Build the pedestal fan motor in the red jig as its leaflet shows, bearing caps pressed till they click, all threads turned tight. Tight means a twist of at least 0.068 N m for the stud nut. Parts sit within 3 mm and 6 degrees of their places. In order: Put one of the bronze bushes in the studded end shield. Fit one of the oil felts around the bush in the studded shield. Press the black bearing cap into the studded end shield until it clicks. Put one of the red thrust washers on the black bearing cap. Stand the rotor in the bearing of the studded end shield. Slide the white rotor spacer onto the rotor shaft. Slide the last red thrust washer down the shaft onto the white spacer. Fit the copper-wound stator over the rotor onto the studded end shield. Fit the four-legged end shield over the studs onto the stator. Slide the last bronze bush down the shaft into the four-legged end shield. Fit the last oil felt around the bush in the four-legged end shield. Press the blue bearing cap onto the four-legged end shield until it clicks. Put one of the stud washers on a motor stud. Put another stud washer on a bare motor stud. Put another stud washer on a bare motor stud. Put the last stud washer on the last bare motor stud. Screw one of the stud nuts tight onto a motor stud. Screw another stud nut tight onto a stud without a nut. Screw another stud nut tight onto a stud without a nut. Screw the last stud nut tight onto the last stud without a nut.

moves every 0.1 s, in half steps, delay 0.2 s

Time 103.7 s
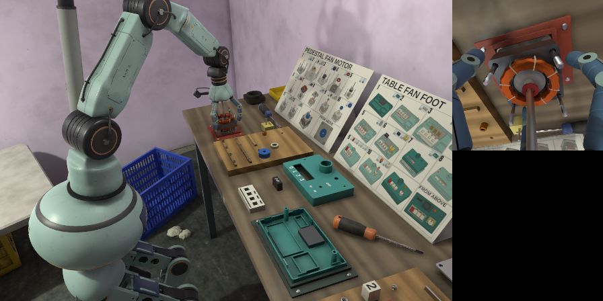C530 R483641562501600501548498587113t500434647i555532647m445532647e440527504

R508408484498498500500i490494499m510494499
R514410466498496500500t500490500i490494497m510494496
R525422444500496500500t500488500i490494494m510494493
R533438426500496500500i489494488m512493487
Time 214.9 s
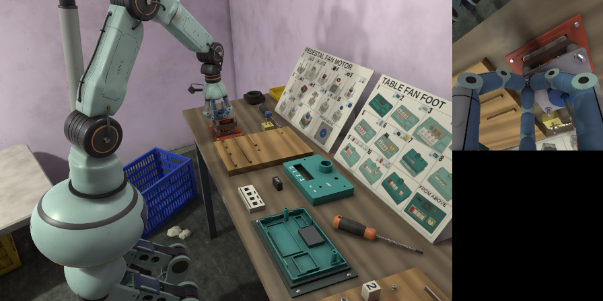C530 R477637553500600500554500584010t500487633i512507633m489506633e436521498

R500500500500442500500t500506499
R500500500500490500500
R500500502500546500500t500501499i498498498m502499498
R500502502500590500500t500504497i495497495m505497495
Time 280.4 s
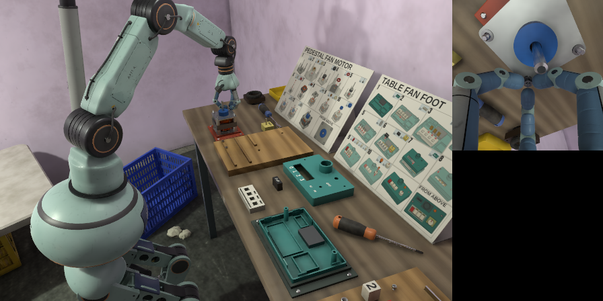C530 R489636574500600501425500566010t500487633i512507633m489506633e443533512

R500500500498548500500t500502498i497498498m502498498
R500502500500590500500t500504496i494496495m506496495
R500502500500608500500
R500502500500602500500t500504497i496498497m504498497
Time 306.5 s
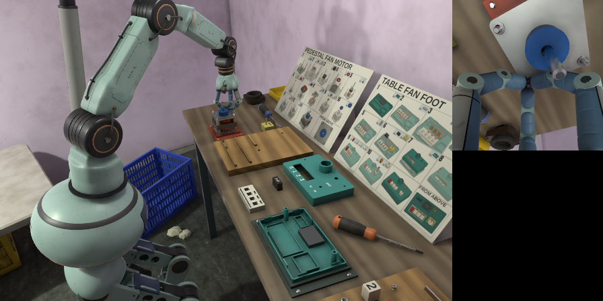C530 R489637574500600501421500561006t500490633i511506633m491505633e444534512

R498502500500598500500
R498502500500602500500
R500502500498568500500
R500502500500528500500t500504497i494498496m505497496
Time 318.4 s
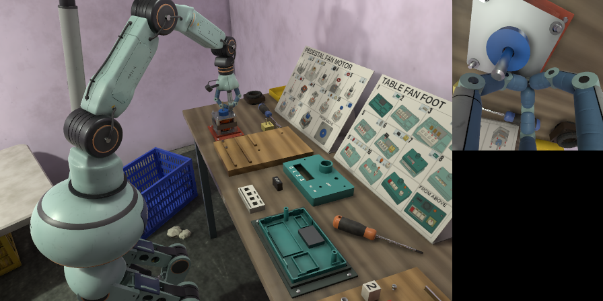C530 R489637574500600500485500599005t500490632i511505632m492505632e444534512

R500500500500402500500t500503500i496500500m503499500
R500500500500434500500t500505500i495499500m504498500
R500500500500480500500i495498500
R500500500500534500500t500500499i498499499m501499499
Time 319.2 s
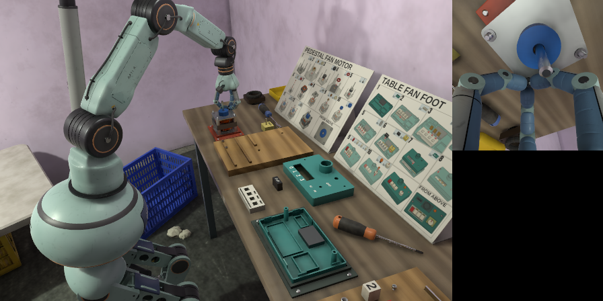C530 R489637574501600501441500581006t500490633i511506633m491505633e444534512

R500500502500518500500t500499500i501500500m499500500
R500500502500466500500t500497500i503502500m497502500
R502502500500422500500
R502502500500402500500t500498500i501501500
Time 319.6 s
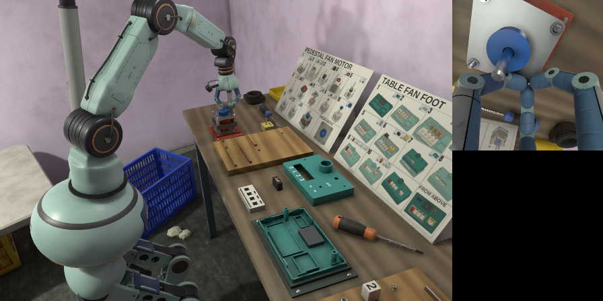C530 R489637574501600500484500599006t500489633i511505633m491505633e443534512

R500500500500400500500t500504500i496498500m503498500
R498500500500434500500t500505500i495498500m505498500
R500500500500480500500t500505500i495498500
R500500500500534500500t500501499i498499498m501500499
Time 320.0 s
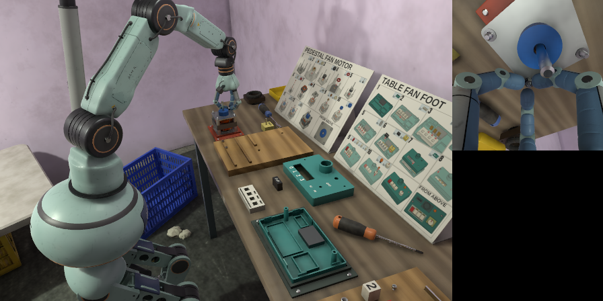C530 R489637574501600501427500568010t500488633i512507633m489506633e444534512

R500502500500578500500t500503497i494496495m505497496
R500502500500600500500
R500502500500602500500
R500502500500568500500t500503498
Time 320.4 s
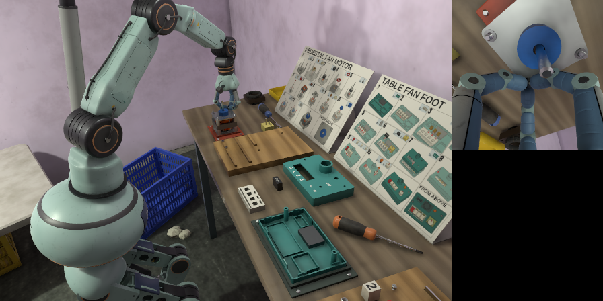C530 R489637574501600501440500580005t500490632i511505633m491505633e443533512

R500502502500526500500t500504498i493498496m505496496
Rt500505497i492498495
Ri491497495m506495495
Ri492498495m506496495
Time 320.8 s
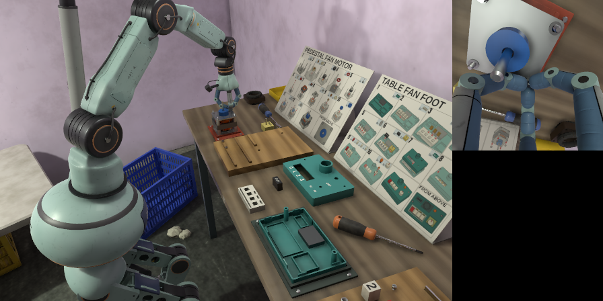C530 R489637574501600500487500599005t500490632i511505633m492505632e443533512

R502502502500498500500t500502499i497499498m502498498
R502502502500492500500t500499500i501500500m499500500
R502502502500460500500t500497500i503502500m497502500
R500502500500420500500
R500500500500400500500i502501500
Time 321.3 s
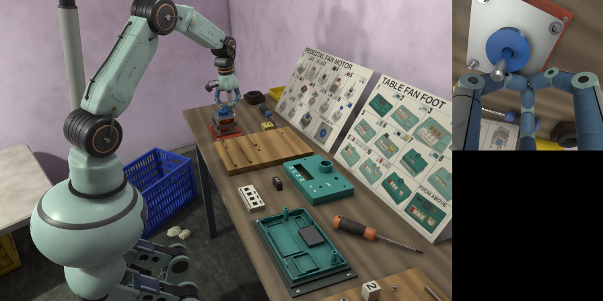C530 R489637574501600500481500598005t500490632i511505633m492505632e444534512

R500498500500398500500t500503500i496499500m503498500
R500500500500434500500t500505500
R500500500500482500500i495499500
R500500500500536500500i500501500m500500501
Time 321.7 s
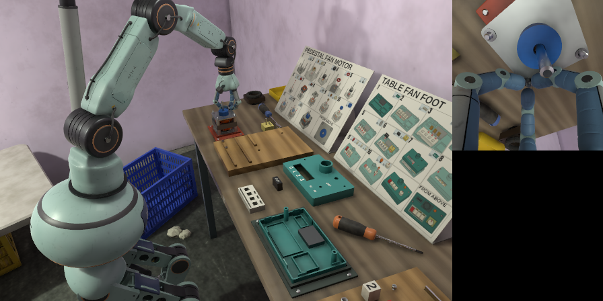C530 R489637574501600501422500563007t500489632i512506633m490506632e444534512

R500502500500580500500t500502498i495498497m504498497
R500502500500598500500t500505495i491495493m508495493
R500502502500600500500t500506495i490495493m509495493
R500502502500566500500t500503498i496498497m504498497
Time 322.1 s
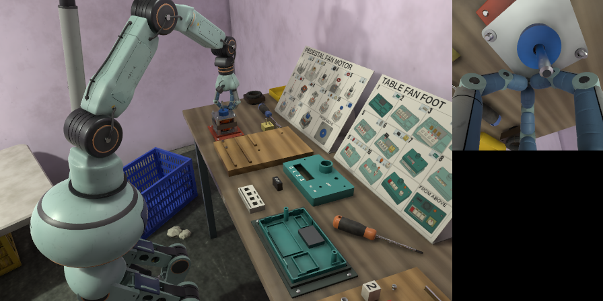C530 R489637574501600501441500581005t500491633i511506633m491505633e444533512

R500500502500520500500t500500501i501501500m499501500
R500500502500466500500t500498500i503502500m497502500
R500502502500420500500t500497500
R500502500500402500500i501501501m497502501
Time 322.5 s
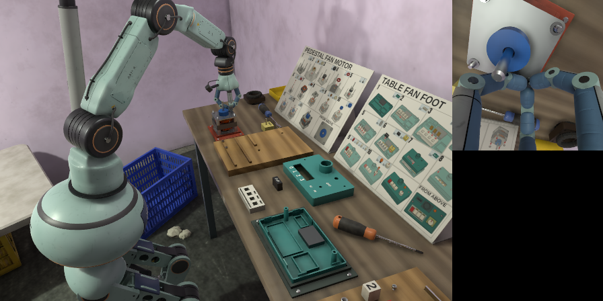C530 R489637574501600500481500598006t500490633i511506633m491505632e443533512

R502500500500400500500t500504500i496499500m503498500
R500500500500434500500i495498500m505498500
R500500500500480500500t500505499i495497499
R500500500500534500500t500500499i500500499
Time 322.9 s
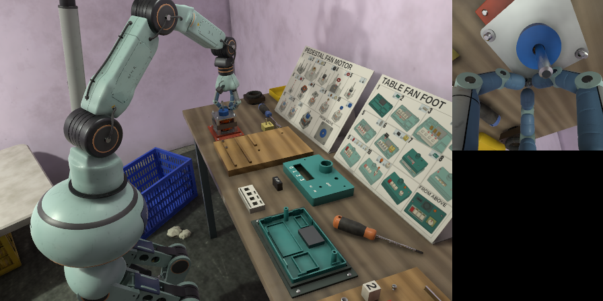C530 R489637574501600501427500568010t500488633i513507633m489506633e444534512

R500502500500578500500t500503497i495497496m504498496
R500502500500598500500t500504497i494497495m505497495
R500502500500600500500m504497496
R500502500500568500500
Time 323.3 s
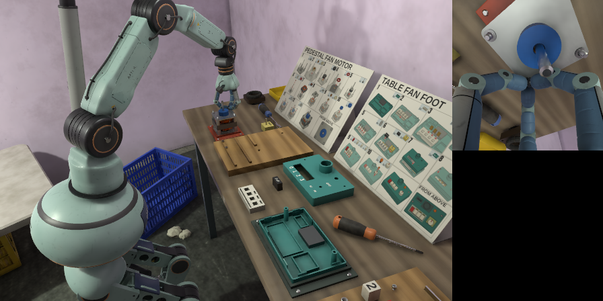C530 R489637574501600501449500586005t500491632i511506633m492505633e444534512

R500502502500528500500t500505497i493497496m504496496
Ri492497496m505495496
Rt500506496i491497495m506495495
R500500500500500500500
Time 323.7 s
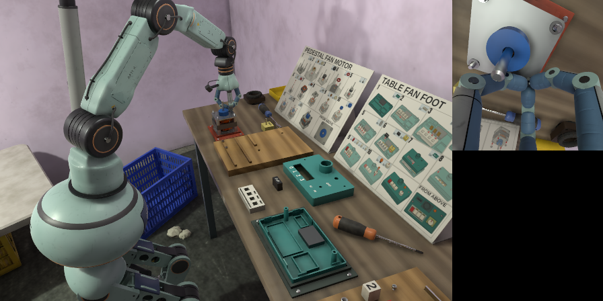C530 R489637574501600500487500599004t500491632i511505633m492505632e444534512

Rt500507496i490496494m507494494
Rt500508495i489495493m508494493
hold
Ri488495492m509493492
R500502502500498500500t500504498i494497497m504497497
R500502502500494500500t500499500i501500500m499500500
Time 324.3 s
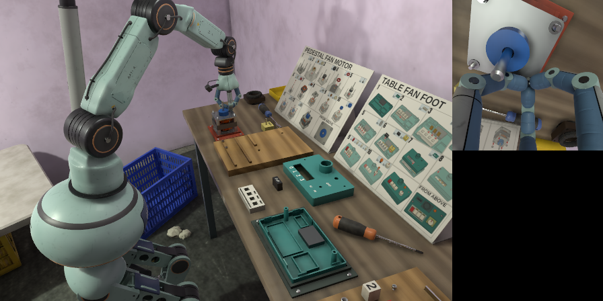C530 R489637574501600500488500599004t500491633i511506633m492505632e444533512

R500502502494492504500t500497500i502501500m498501500
R500502502484492512500t500496500i504502500m497502500
R502502504476490516500t500496500i502501500m497502500
R502500504476490516500i500501500
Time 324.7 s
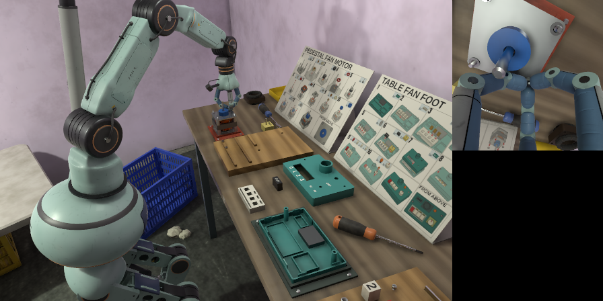C530 R489637574498600497483503599007t500489633i512506633m491505632e444534513

R502500502484474514500m498501500
R502502500496448514500
R500502500506430514500
R500500500508426514500
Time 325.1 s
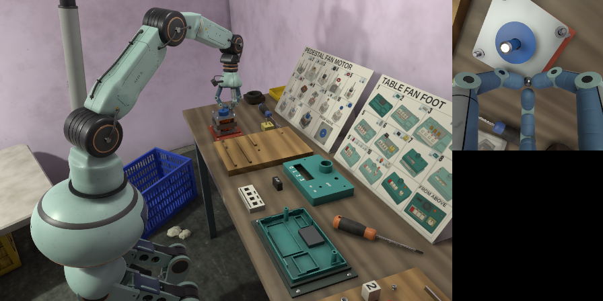C530 R489637574489598482466513593012t500486633i513507633m489507632e448544520

R500500500508426514500
R500500500508426514500
R500500500506444510500
R500500500504474504500
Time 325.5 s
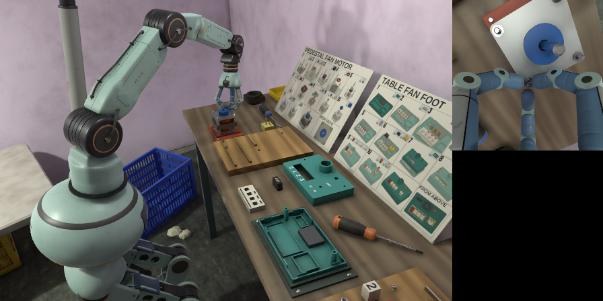C530 R489637574489598481417501555012t500486633i513507633m488507632e448545521

hold
Rt500501500i499499500m501499500
Rt500505500i495497500m504497500
hold
Rt500505500i499500500m504497500
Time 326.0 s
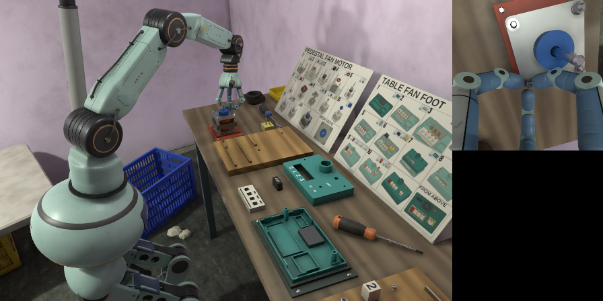C530 R489637574489598482411499545012t500486633i512507633m488507632e448544521

Rt500505500m504498500
Rt500501499i497499498m502499499
Rt500503497i493496495m505497496
Ri492495495m505496495
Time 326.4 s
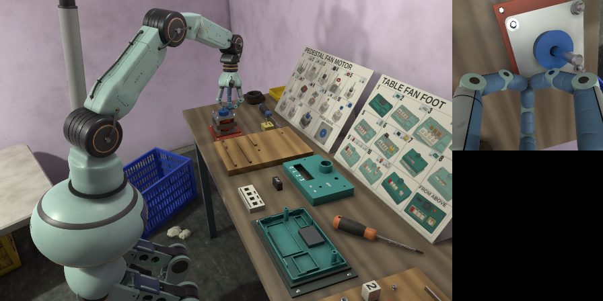C530 R490637574490598482411499545005t500492633i511507634m492505634e448544520

Rt500504497m506496495
Ri491495494
Rt500505496m507496494
Rt500506496i490494493m508496493
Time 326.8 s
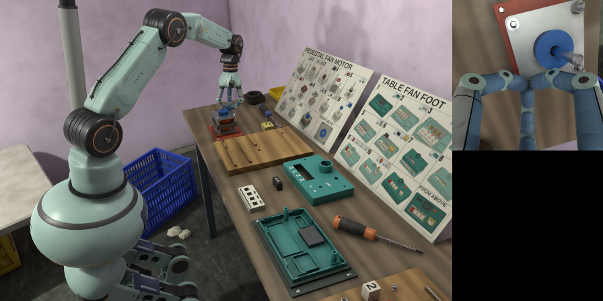C530 R489637574490598482411499545005t500491633i511506633m491505633e448544521

hold
Rt500507495i489493492m510495492
hold
Rt500508494i487493491m511494491
hold
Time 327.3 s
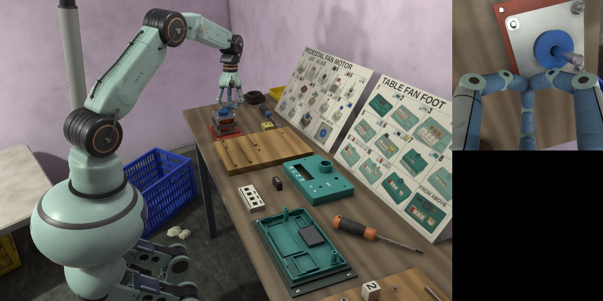C530 R489637574490598482411499545005t500491633i511506633m491505633e448544521

Rt500509493i486492489m512494490
Ri486491489m513493489
hold
R500500500500502500500t500510492i485490488m514493488
